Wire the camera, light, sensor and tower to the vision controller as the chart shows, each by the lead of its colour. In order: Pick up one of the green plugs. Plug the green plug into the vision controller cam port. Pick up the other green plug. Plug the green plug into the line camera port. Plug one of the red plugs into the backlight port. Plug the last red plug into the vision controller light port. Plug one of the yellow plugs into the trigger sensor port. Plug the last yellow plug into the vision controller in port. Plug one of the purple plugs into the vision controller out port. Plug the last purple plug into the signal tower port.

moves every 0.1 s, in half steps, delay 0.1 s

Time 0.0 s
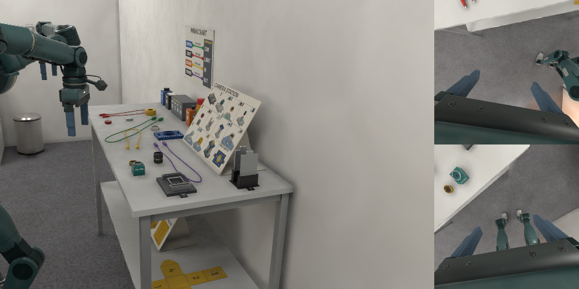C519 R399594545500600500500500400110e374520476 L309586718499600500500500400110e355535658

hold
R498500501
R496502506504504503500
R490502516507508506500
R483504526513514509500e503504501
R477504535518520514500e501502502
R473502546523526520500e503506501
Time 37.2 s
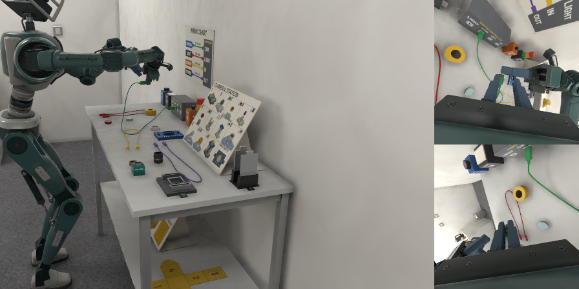C519 R415598767471574561532567433007e395557668 L406586772570561464528429435029e320601823

R498492501
L500500500
hold
R500500500
L501502497
L504516489
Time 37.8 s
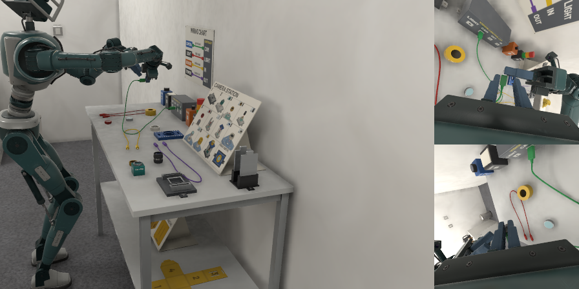C519 R414595767472571565528571435007e395557665 L405586772570561464528429435029e320601823

L509532481
L511534477
L511528477
L509522481
L505516487
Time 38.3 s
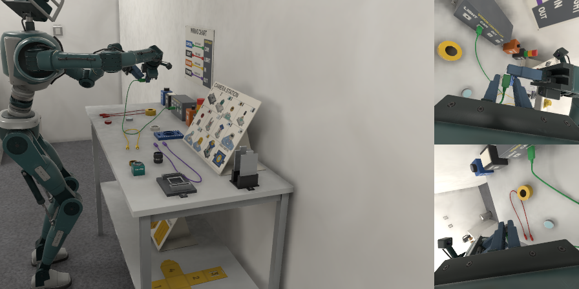C519 R414595767472571565528571435007e395557665 L408593766570562463528429435029e320604820

hold
hold
L500500500500500500471
hold
R500500500500502500500
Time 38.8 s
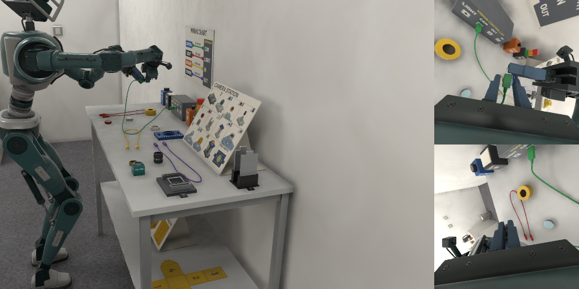C519 R414595767472571565528571435007e395557665 L408594765570561464528429435023e320605819

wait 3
L500500500
hold
hold
R500500500500500500517
hold
hold
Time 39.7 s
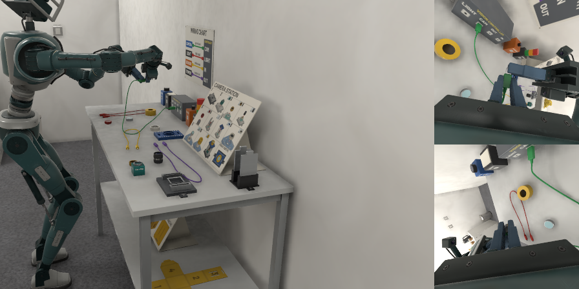C519 R414595767472571565528570435012e395557665 L408594765570562463528429435015e320605819

hold
R503492492
R509476476
R513462456497500499500
R512460441491500495500
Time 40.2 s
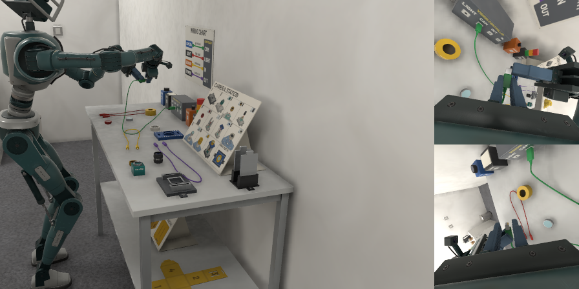C519 R415593765472571565528570435024e395556663 L408595765570562464528429435015e320605819

R505472431483500492500 L504494514503500501500
R496492431476500491500e488464461 L511484537509500505500
R490506436473500490500 L517476565515500508500
R489510443475500490500 L521476587519500513500
R490510450478500490500 L523480606525502515500
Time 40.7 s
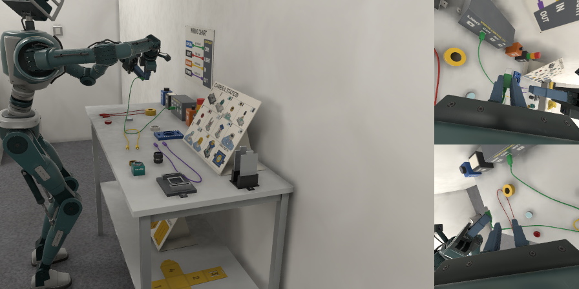C519 R416588748478582553532557425024e392548654 L410591772568566467530434431015e322600822

R492506460481500493500 L521486620529502515500
R495504469487500495500 L516494627532500516500
R496502478489498496500 L509500633535500514500
R497502484 L503510633538500515500
R499500494497500499500 L493524631537500513500
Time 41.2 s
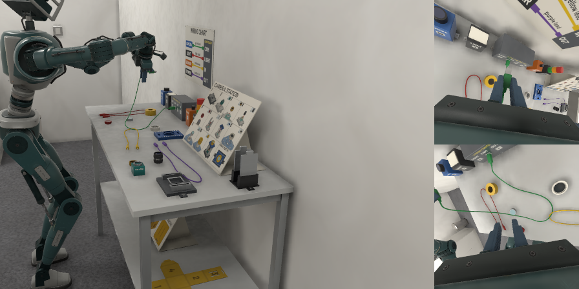C519 R414589738483590540535543417024e390545649 L415589804557581486537460416015e323585831

L486538621536500512500
L481554606533500509500
L482566584526498508500
L486572560520498504500
L488568541514500502500
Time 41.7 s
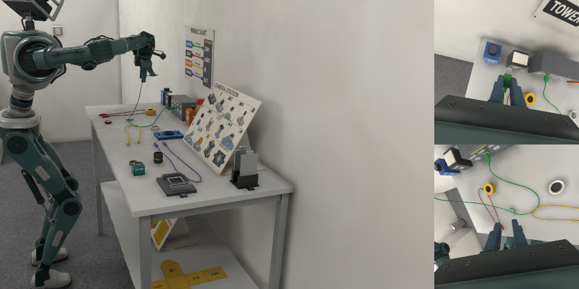C519 R414589737483591539535542417024e390545649 L411600834548587511539490409015e317583837

L489558529510500502500
L492544521508500503500e486508507
L496534515505500502500
L498520510
hold
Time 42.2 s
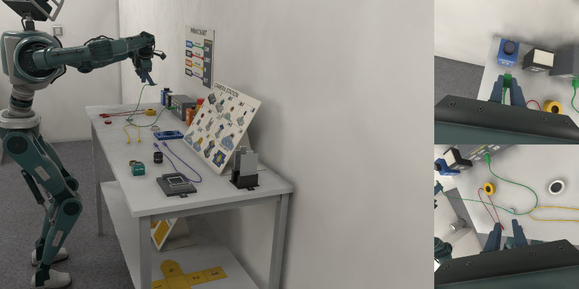C519 R414589737483591539535542417024e390545649 L409614842546586520539500408015e312587839

hold
hold
L505526502
L509552505
L512568507
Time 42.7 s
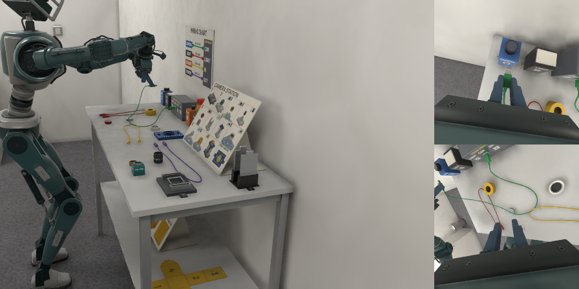C519 R414589737483591539535542417024e390545649 L409617843546586520539500408015e311588839

L512566507
L512560507
L515546508
L517526508
L516510506
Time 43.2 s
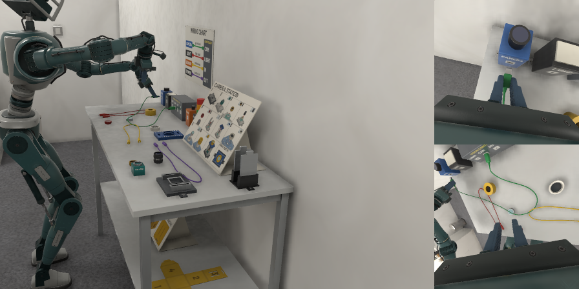C519 R414589737483591539535542417024e390545649 L412633845546586519539500408015e312593835

L511502504
hold
hold
hold
L501500502
L504498503
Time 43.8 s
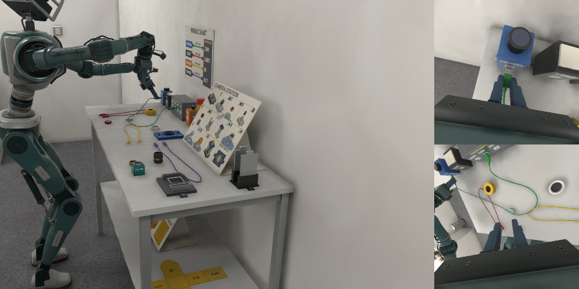C519 R414589737483591539535542417024e390545649 L415634846546586520539500408015e314593834

L507498501
L508498503
L508500503
L511500504
L511500506502500499500
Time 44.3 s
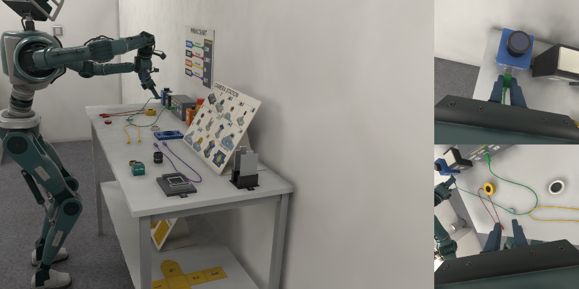C519 R414589737483591539535542417024e390545649 L416634846546587519539500408015e316593833

L513500505
L511500506
L514500507
L517500508
L519500509
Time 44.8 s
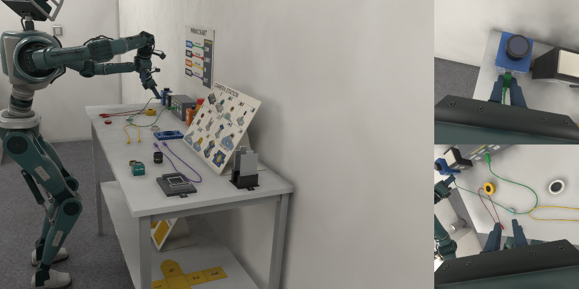C519 R413589737483591539536542417024e390545649 L417634847545587519539500408015e318592832

L517500508
hold
L511500506
L508500503
L503500501
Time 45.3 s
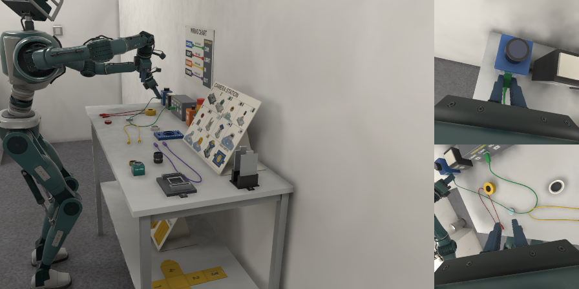C519 R413589737483591539536542417024e390545649 L418634847545587519539500408015e319591831

L500500500
L499500498
hold
hold
hold
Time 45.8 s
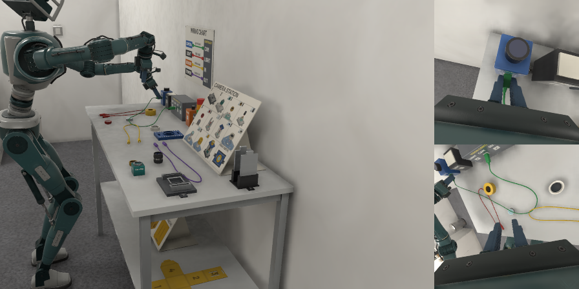C519 R414589737483591539535542417024e390545649 L418634847546586520539500408015e318592832

hold
L497500499500500500511
hold
hold
hold
L497486499
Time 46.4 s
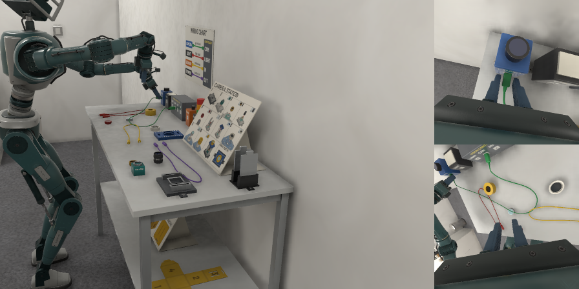C519 R414589737483591539535542417024e390545649 L418634847546586520539500408026e318592832

L489462494500502500500
L477444484500510500500
L466440470500526500500
L462452456500540500500e461488534
L462470447500552500500
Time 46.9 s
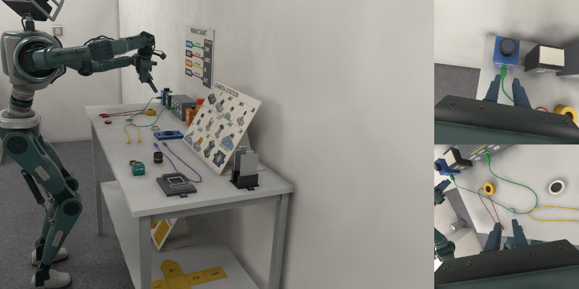C519 R414589737483591539535542417024e390545649 L413623842549586514527500404026e313590836

L461486441500558500496
L459492440500560500500
L459494440501562502500
L457496441501562502500
L457496441498562501500
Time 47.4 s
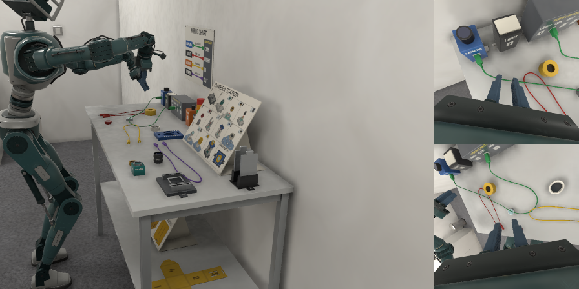C519 R414589737483591539535542417024e390545649 L401619825548586485469501405022e302590843

L455498442498560501500
L455500442500560500500
L455500442500560500500
L455498442500560500500
L453500442500560500500
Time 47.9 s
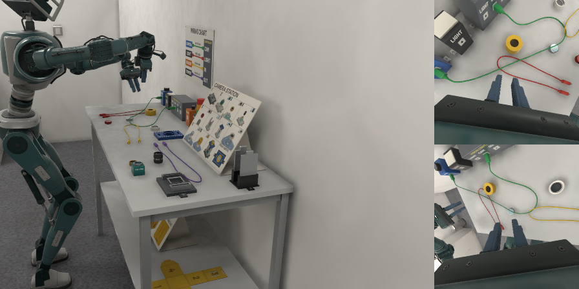C519 R414589737483591539535542417024e390545649 L390619811535586464428500431022e299590844

L453502442501560502500
L452502445501560502500
L452502445500560500500
L453504447500560500500
L453506447500560500500
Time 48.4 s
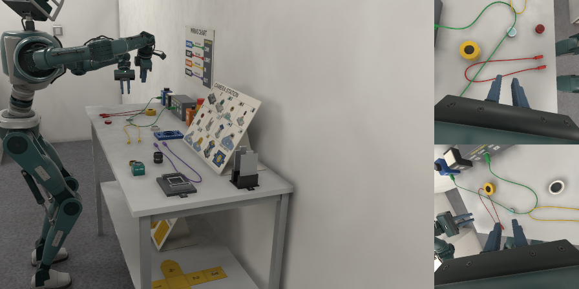C519 R414589737483591539535542417024e390545649 L377619796510586451402500480022e301591842

L452508450500560500500
L451510448500560500500
L452512450503560501500
L453514451501558502500
L457518456500554500500e525498486
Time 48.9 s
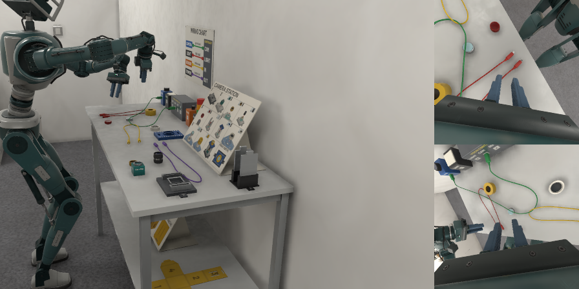C519 R414589737483591539535542417024e390545649 L365621782483587453406500535022e307593838

L459524460500550500500e521490492
L466526465500544500500e520492491
L471526472500536500500e517496490
L476524476500530500500e517490494
L483518482500524500500e514490496
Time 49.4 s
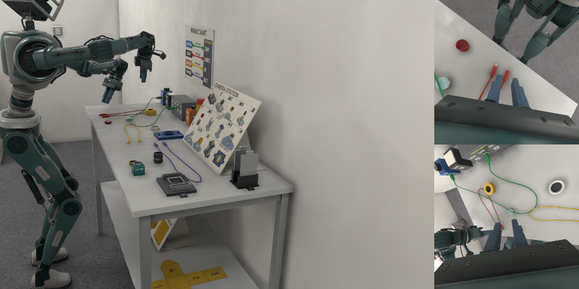C519 R414589737483591539535542417024e390545649 L355628773465587464428500569022e313592835

L488512488500516500500
L492508493500510500500
hold
hold
hold
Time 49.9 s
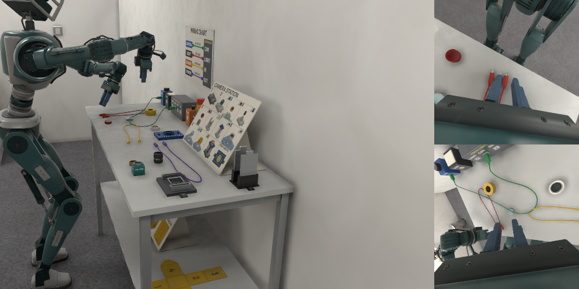C519 R414589737483591539535542417024e390545649 L353630771461587468436500577022e315591834

L498522501
L497544504
L497552504
L501544502
L500534500
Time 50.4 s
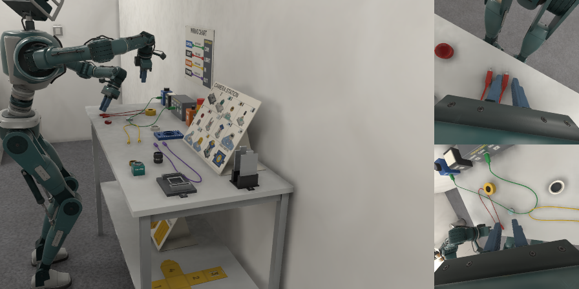C519 R414589737483591539535542417024e390545649 L352639771461586468436500577022e314594834

L500522500
L500512500
hold
hold
L500500500500500500478
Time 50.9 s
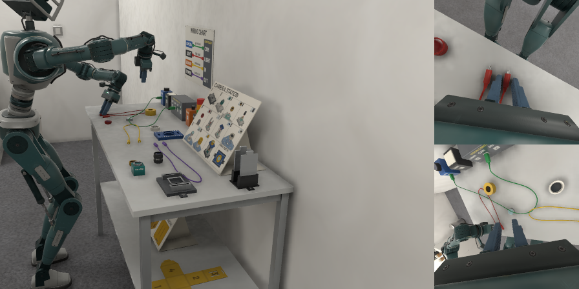C519 R414589737483591539535542417024e390545649 L352643771461586468436500577022e313596833

hold
hold
hold
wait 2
L503472501500498500500
L506444504500492500500
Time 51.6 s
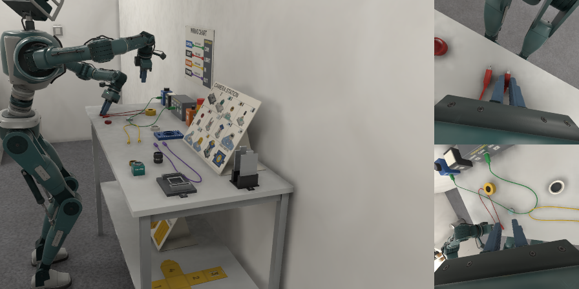C519 R414589737483591539535542417024e390545649 L352643771461586468436500577012e313596833

L519424511500476500500
L532418516500462500500
L541418523500450500500
L547426524498444501500e491464524
L548444528498442501500
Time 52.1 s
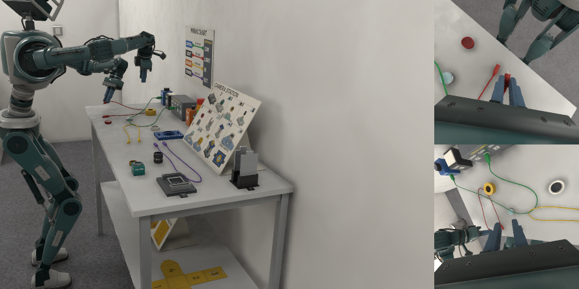C519 R414589737483591539535542417024e390545649 L358624774471587460418500558012e313589837

L550460527500442500500
L551474529500440500500
L552478531500440500500
L550484532498442501500
L552486531500442500500
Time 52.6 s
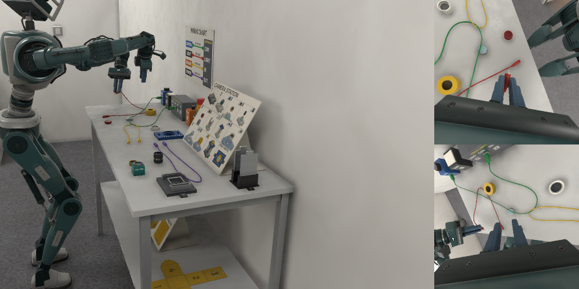C519 R414589737483591539535542417024e390545649 L372614782496587450400500507012e309584842

L550490532500442500500
L551492534499440498500
L551496534499440498500
L549498534500442500500
L549498534500442500500
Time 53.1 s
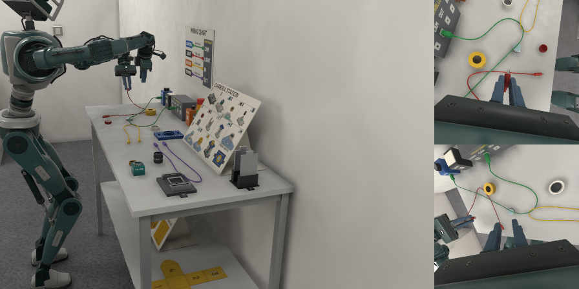C519 R414589737483591539535542417024e390545649 L385611791523586455411500454012e306583843

L549500534500442500500e504490503
L547500535500440500500
L546500538500440500500
L546502538500442500500
L546502538500442500500
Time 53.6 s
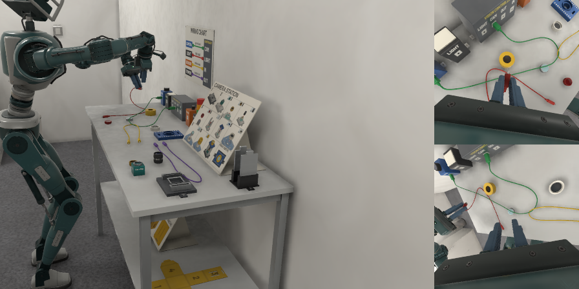C519 R414589737483591539535542417024e390545649 L398611800543587474448500415012e308582843

L546502538499440498500
L544504537499440498500
L541506536500444500500
L538506533500448500500
L533508529500454500500
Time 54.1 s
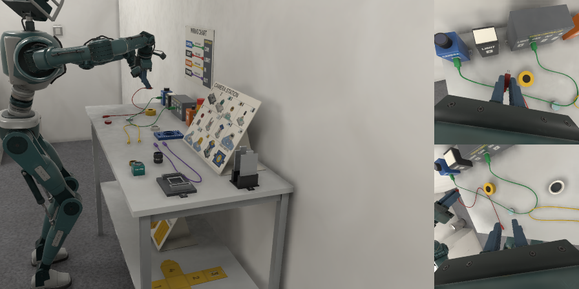C519 R414589737483591539535542417024e390545649 L410612810550586499499500400012e315582839

L529508524500460500500
L524508522500466500500
L517506518500474500500
L512504512500482500500
L509502509500486500500
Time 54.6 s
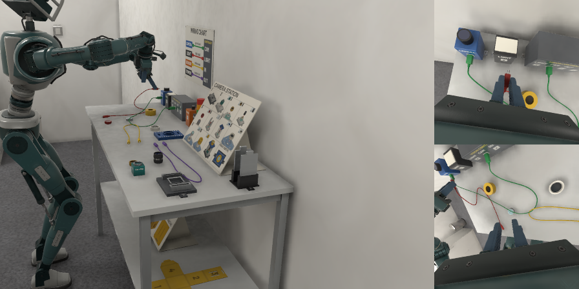C519 R414589737483591539535542417024e390545649 L417614817547586517533500406012e322582833

hold
hold
L500500500
hold
L502504499
L506526504
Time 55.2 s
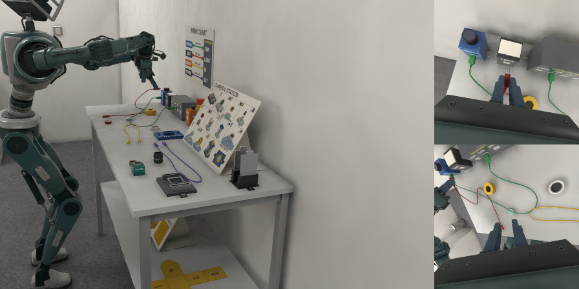C519 R414589737483591539535542417024e390545649 L419614818546586520539500408012e324581832

L512550507
L515566508502498499500
L515568508e501520488
L516558510
L516544510499500498500
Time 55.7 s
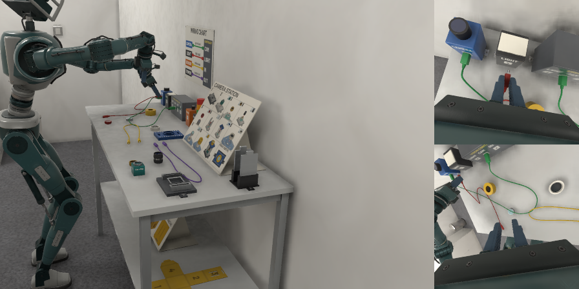C519 R414589737483591539535542417024e390545649 L422627820546586521540501408012e324586829

L517526508
L517512508
hold
hold
hold
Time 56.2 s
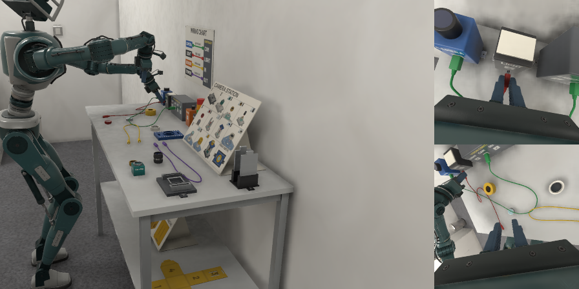C519 R414589737483591539535542417024e390545649 L425634822547586520540500408012e326587826

hold
L501500502
L504500503
L506500504
L508498503
L508498503
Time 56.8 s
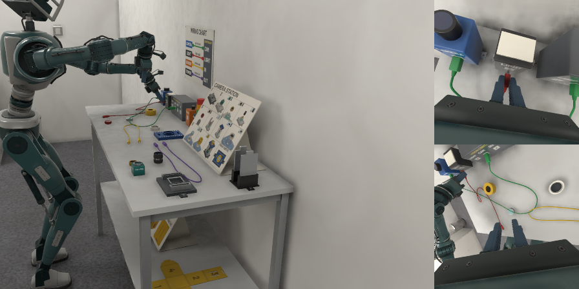C519 R414589737483591539535542417024e390545649 L426634822547586520540500408012e327587826

L509500505
L509500505
L511500506
L512500507
L514500507
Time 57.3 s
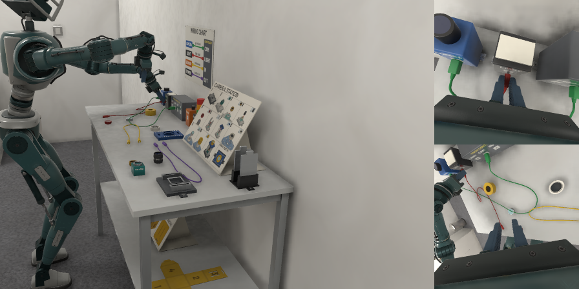C519 R413589737483591539536542417024e390545649 L427634823546586520540500408012e328587825

L515500508
L518500509
L515500508
hold
hold
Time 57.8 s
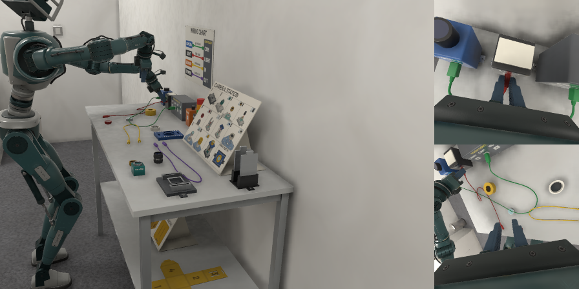C519 R413589737483591539536542417024e390545649 L428634823545587520540500408012e330586823

L510500507
L504500505
L501500502
L498500501
hold
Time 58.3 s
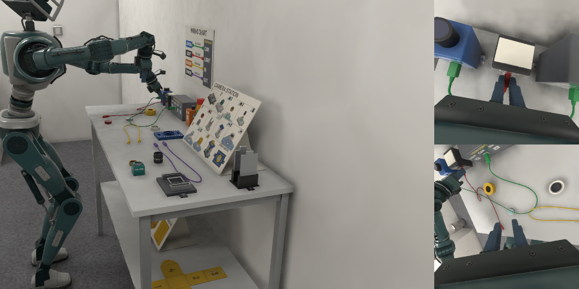C519 R414589737483591539535542417024e390545649 L428634823546586520540500408012e329586824

hold
hold
L498500501500500500514
hold
hold
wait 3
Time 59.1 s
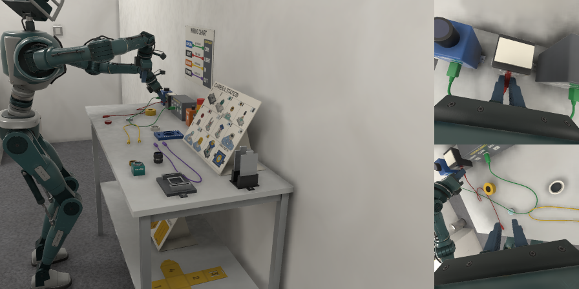C519 R414589737483591539535542417024e390545649 L428634823547586520540500408014e329587824

hold
hold
hold
L495484498
L486458493
L477442484500510500500
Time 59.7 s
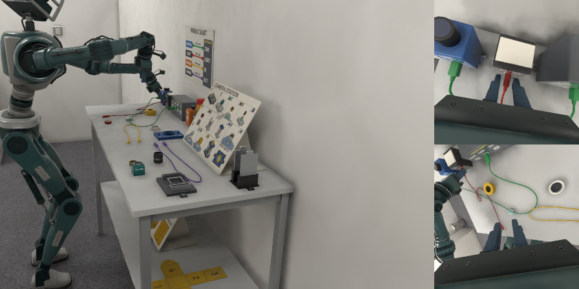C519 R414589737483591539535542417024e390545649 L428633823547586520540500408026e328586825

L467442471500528500500
L461456463500544500500e464488541
L457474456501554502496e462492538
L457486451501558502500e462500531
L457494451500560500500e464502528
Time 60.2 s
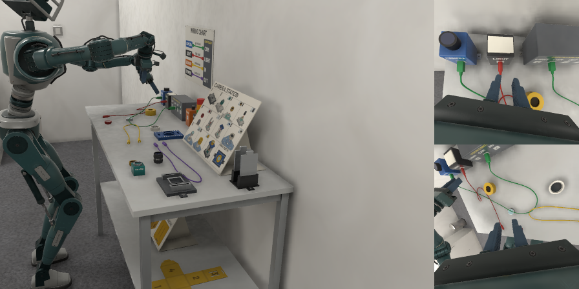C519 R414589737483591539535542417024e390545649 L418620814551586504507500400022e319584835

L456496452500560500500
L453498451500562500500
L455496451500562500500
L456498452500560500500
L452500454501560502500
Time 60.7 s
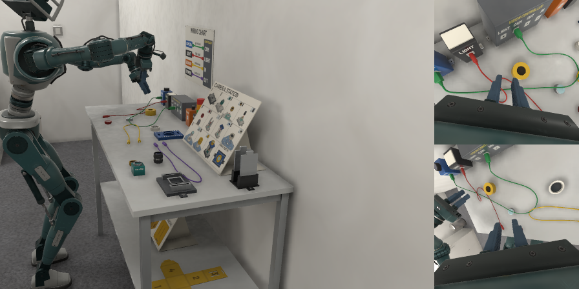C519 R414589737483591539535542417024e390545649 L407619802546586479458501409022e312584840

L452500454501560502500
L452500454500560500500
L450500455500560500500
L449500458500560500500
L449502458501560502500
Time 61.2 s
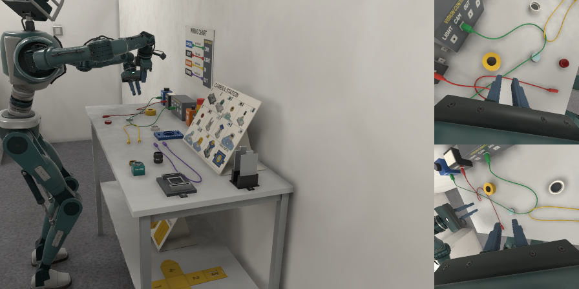C519 R414589737483591539535542417024e390545649 L394619790528586458417501445022e310585840

L449504458501560502500
L451506457500560500500
L449506458500560500500e517498490
L448508460500560500500
L449508462502560499500
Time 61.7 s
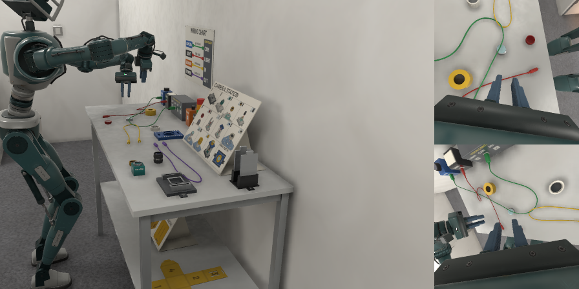C519 R414589737483591539535542417024e390545649 L381620779502586450400500497022e313586838

L449512462503560501500
L452516463501558502500
L455520466500554500500
L458526471500550500500
L464528475500544500500
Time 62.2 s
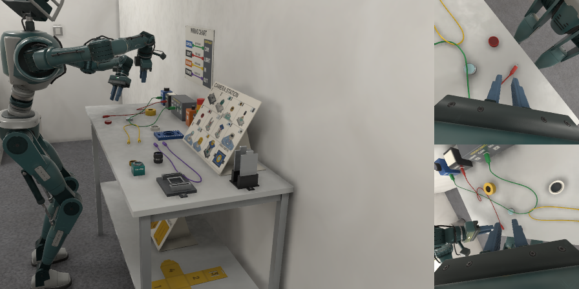C519 R414589737483591539535542417024e390545649 L368623769476587456413500549022e319587833

L470526479500536500500
L476522482500530500500
L481516487500522500500
L487512491500516500500
L491508495
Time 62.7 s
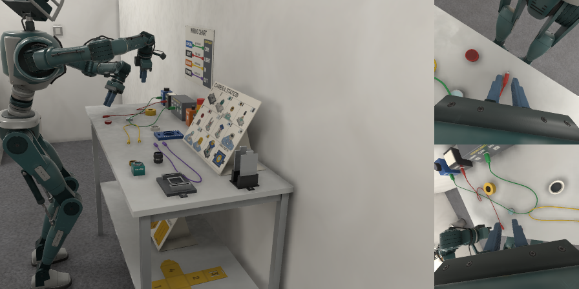C519 R414589737483591539535542417024e390545649 L360629764463587466433500574022e322590829

L496504497500504500500
hold
hold
L500504500
L499522503
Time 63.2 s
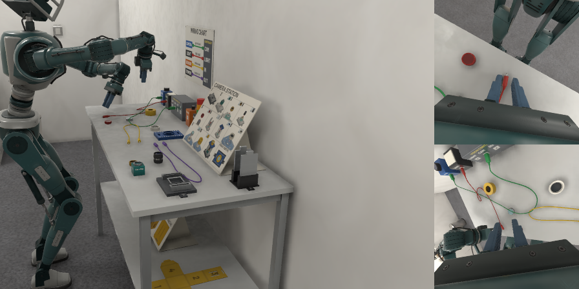C519 R414589737483591539535542417024e390545649 L359630763462587468436500577022e323591828

L497542504
L497550504
L501546502e495510498
L501532502
L500522500
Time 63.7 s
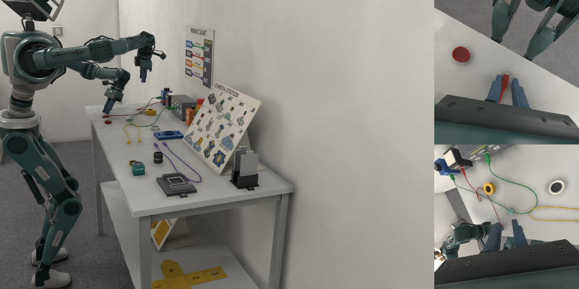C519 R414589737483591539535542417024e390545649 L359640763461586468436500577022e321594827

L500512500
hold
hold
L500500500500500500478
hold
